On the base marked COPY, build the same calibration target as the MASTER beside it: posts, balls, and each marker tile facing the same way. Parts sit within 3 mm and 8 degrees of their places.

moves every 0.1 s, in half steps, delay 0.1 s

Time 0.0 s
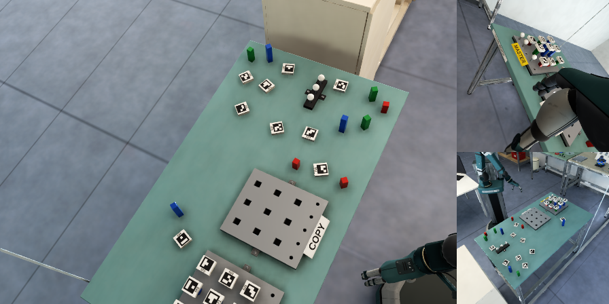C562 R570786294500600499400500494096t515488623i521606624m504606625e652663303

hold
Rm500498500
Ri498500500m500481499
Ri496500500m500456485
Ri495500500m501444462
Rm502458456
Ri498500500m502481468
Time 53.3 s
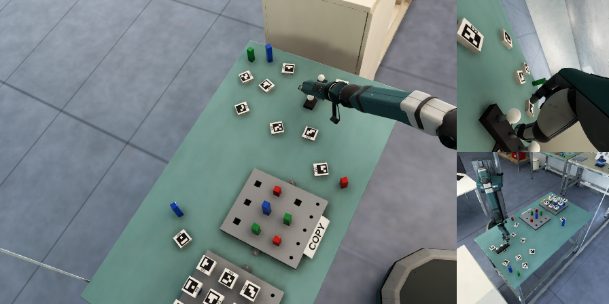C562 R534810463499587549412476542027t515518624i515575626m506544574e611725369

R499528501t500504500i500494500
R500524500t500504500i500494500
R500514500t500504500i500494500
R500506500t500504500i500494500
Rt500504500i500494500
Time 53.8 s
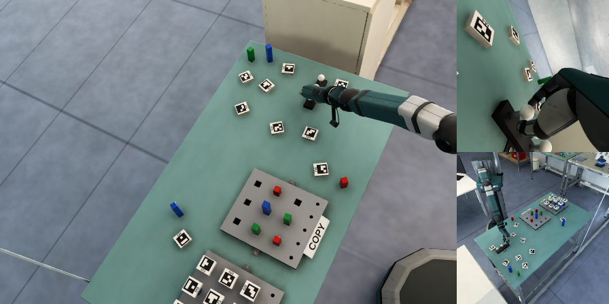C562 R534815463500588548412477542016t515524624i515567626m506544574e611731370

Rt500504500i500494500
R500500500500500500500t500505500i501494500
Rt501503499i501496499
Rt501507498i501492497m500500497
Rt501508498i501492497
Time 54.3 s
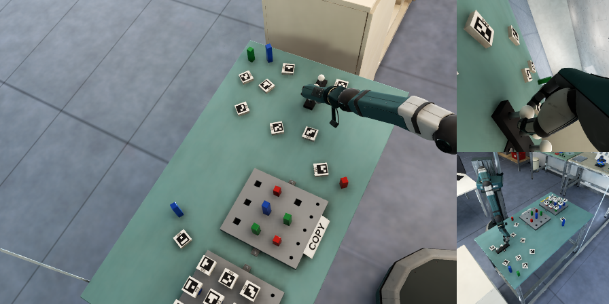C562 R534815463500587548412477542012t515526625i515562626m506544574e611732370

Rt500510498i501491497m500500497
Rm500500497
R499500501m500500497
R497496503t501509498m500500497
R497474503
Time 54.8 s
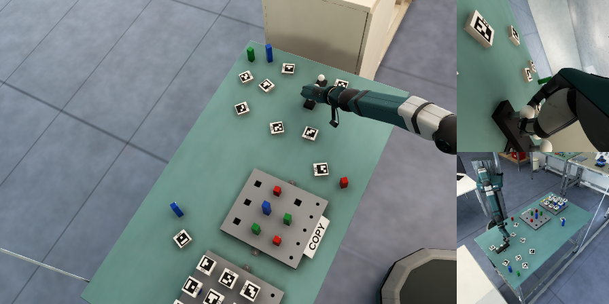C562 R534815463500587548412477542011t515527624i515562625m507544569e611732370

R499454496m500500497
R497460463500496500500
R496484425500492500500
R492498392500488500500m500500497
R492500376500486500500
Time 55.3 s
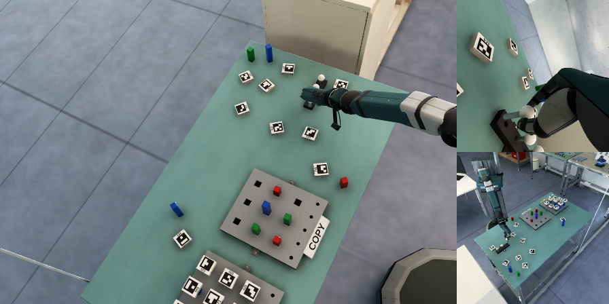C562 R533809454498587549411476538011t515527624i515562625m507544566e610719367

R491500366499484499500
R489500364499484499500i501492498m500501498
R491500366499484499500
R491500366499484499500
R489500364499482499500
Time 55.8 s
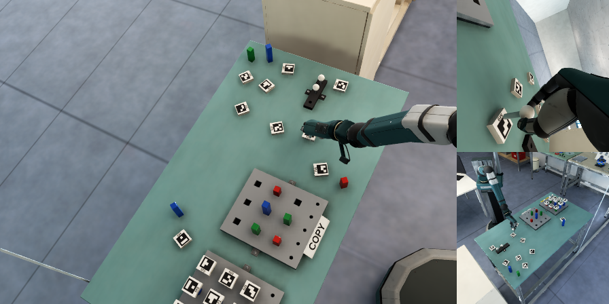C562 R531809420491587548406477525012t515527624i515562626m507545563e606700356

R488502363499480499500
R488502363499480499500
R489500364500480500500
R491500363500478500500
R489502361499478499500
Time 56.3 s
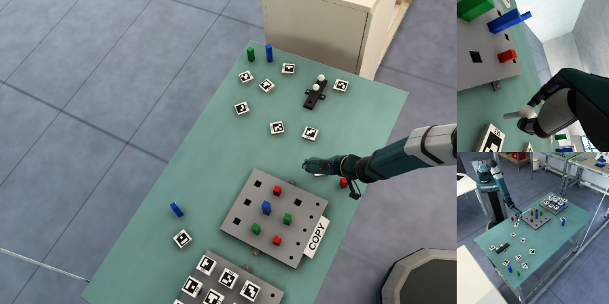C562 R528808386483587546403477508012t515527624i515562626m507545562e602691343

R488500363499476499500
R488500368499478499500
R490500388499480501500
R493502414499484501500
R495502449
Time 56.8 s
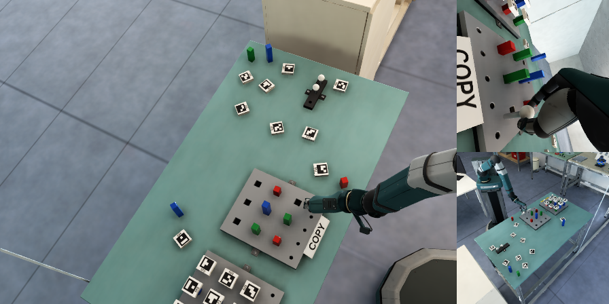C562 R526809355475587542403477490012t515527624i515562626m507545562e598686329

R496500479499496499500
hold
hold
R497504497497500494500
R496508499496500490500
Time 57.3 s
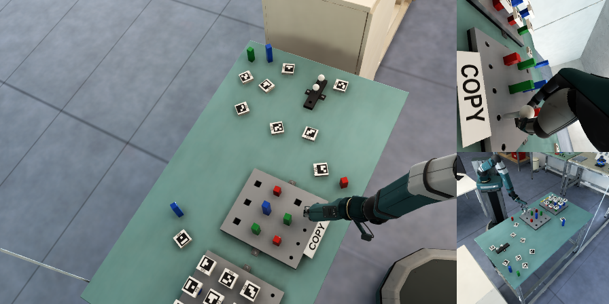C562 R525809350475588541403478488012t515527624i515562626m507545562e598686326

R496512501
R499514501
R500516500
R501516499
R500516500
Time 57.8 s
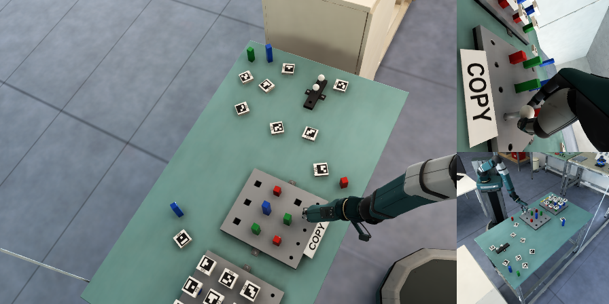C562 R525812350478589539402481488012t515527624i515562626m507545562e597687326

R500514500
hold
hold
hold
R500502500
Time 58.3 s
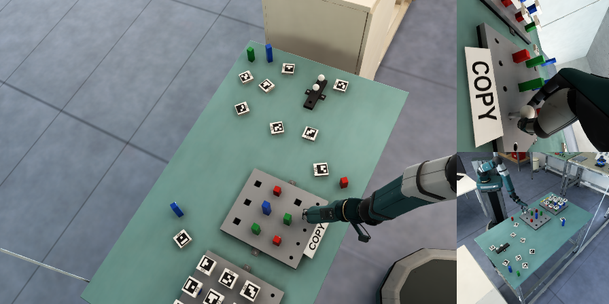C562 R525815350478589539402481488012t515527624i515562626m507545562e595690326

Rt501507499i501493499
Rt500502500i500498500
R500500500t500499500i500501500
Rt500497500i500503499
Rt500495499i500505499
Rt501486499i500516499m500499505
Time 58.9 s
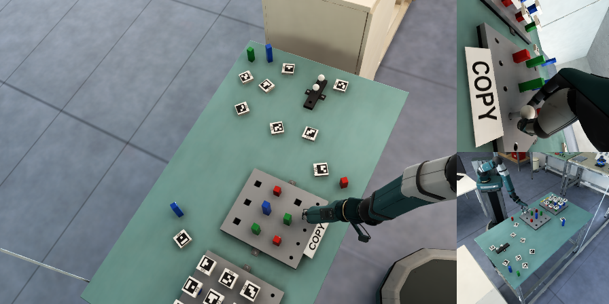C562 R525815350478589539402481488014t515525625i515564626m507545562e595690326

Rt501491500i500513500m500499504
Rt500495500i500508500m500500506
Rm499500506
Rt500501500m499500506
Rm500499505
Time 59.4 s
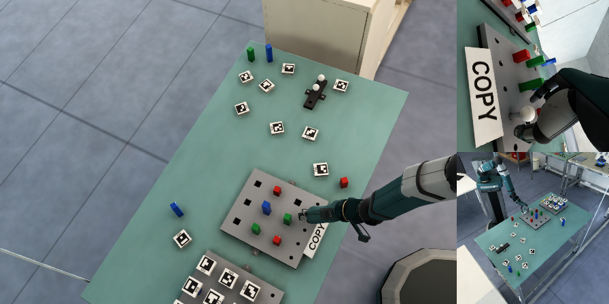C562 R525815350478589539402481488030t515515624i515577625m507544569e595690326

hold
R500494500
R500468500
R504446504499502499500
R520458520487514499500
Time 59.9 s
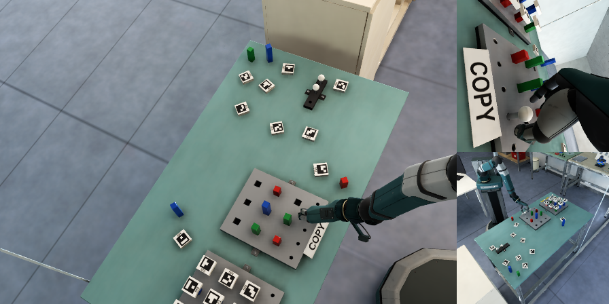C562 R524812350478589539402481488029t515516624i515577625m507543574e596688326

R538486541475530497500
R554504560465544498500
R563508570459552498500
R569508572459556498500
R569508575460558500500
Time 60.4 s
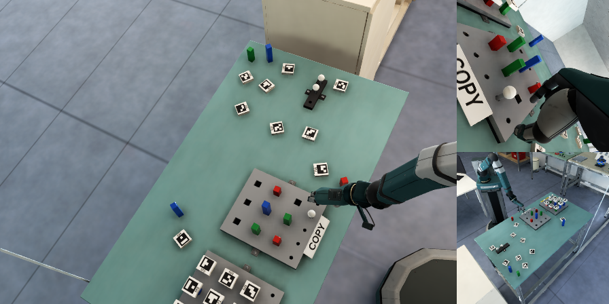C562 R535808360488597522403484520029t515516624i515577625m507543574e603681331

R569510572462558501500
R569510570465556501500
R559508560472548503500
R544506547479538501500
R525502528489522500500
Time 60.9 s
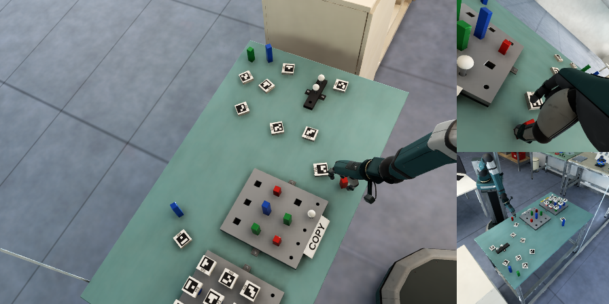C562 R551811375491599494425497567029t515516624i515577625m507543574e610679342

hold
R504500504
hold
hold
hold
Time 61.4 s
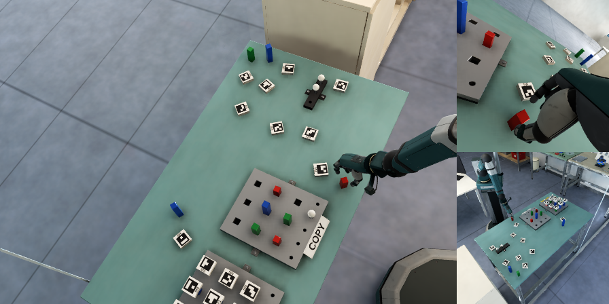C562 R555811379490599490432500573029t515516624i515577625m507543574e612679344

R501510501500502503500t500505500i500495500
R500520503500504503500
R500528503i500495500
R500526500t500504500i500495500
R501522499500500500500i500495500
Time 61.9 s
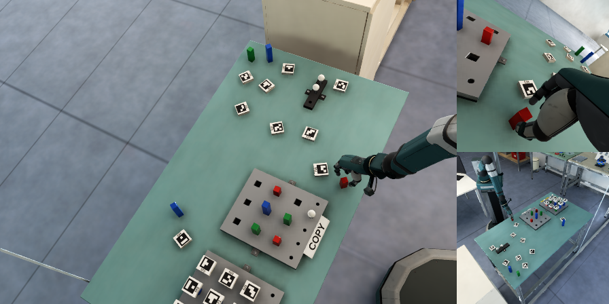C562 R555815379488599490433500575022t515521624i515572625m507543574e610682345

R500514500t500503500i500495500
R501508501t500504500i500495500
Ri500495500
R500500500t500504500i500495500
Rt500504500i500495500
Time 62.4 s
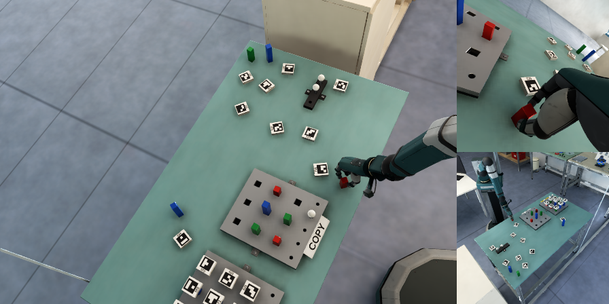C562 R555818379488599490433500575014t515525624i515565625m507543574e609685346

Rt500504500i501495500
Rt499500500i500498500
Rt500504499i501496498m500500499
Rt501508498i501492497m500500497
Rt501509498
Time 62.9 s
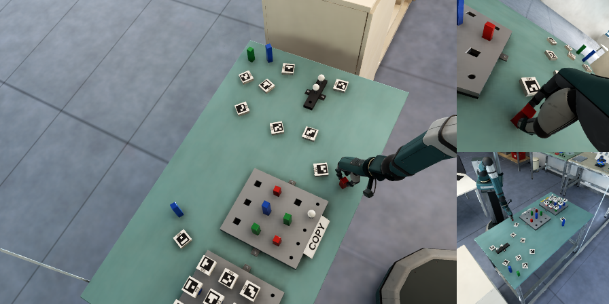C562 R555818379488599490433500575009t515528624i516560625m507543573e609685346

Rt501509498i501493498m500500497
Rm500500497
Rm500500497
R503496494m500500497
R516482473500498500500m500500497
R530468445500494500500
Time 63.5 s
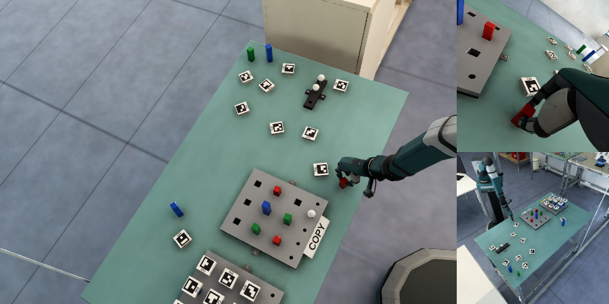C562 R555818379488599490433500574008t515529624i516560625m507544568e609684346

R547464411500490500500m500500497
R556472391499488501500
R551480398497488500500
R538484420497490500500m500501498
R521492453
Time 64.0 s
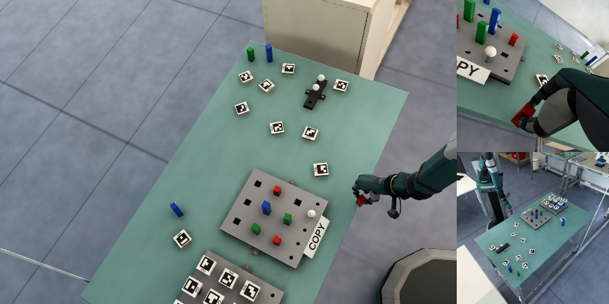C562 R566810358488599489428499569008t515529624i516560625m507544565e613674336

hold
R499500496
hold
hold
hold
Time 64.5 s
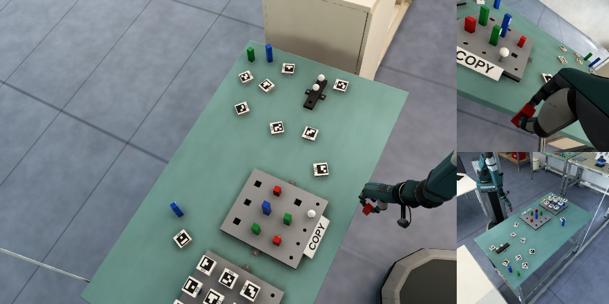C562 R569809352489599488426500567008t515529624i516560625m507545563e614672334

B503500502
B511500509
B524500518
B537501528
R497502503t502508498 B548502537
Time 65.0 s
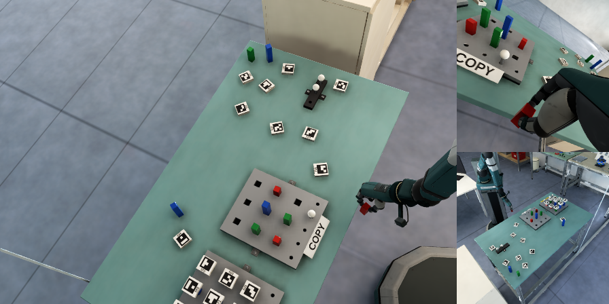C562 R566809353489599488424500565008t515529624i516560625m507545563e611672336

B556502544
R499500499 B562503546
B567503550
B568503551
B566503550
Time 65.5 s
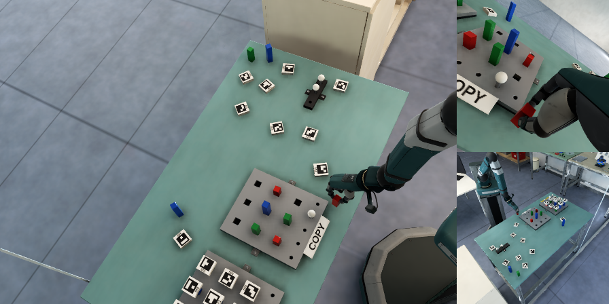C562 R543809362491599486415500553008t516529624i516560625m507545563e590672352

B562503547
B554502541
B545502533
B534501525
B522501516
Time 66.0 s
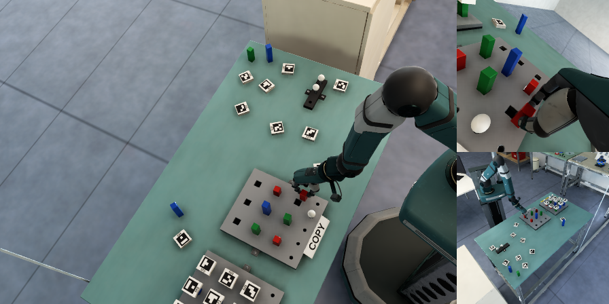C562 R518810367494599484408500539008t516529624i516560625m507545563e567672364

R503498500
hold
hold
hold
hold
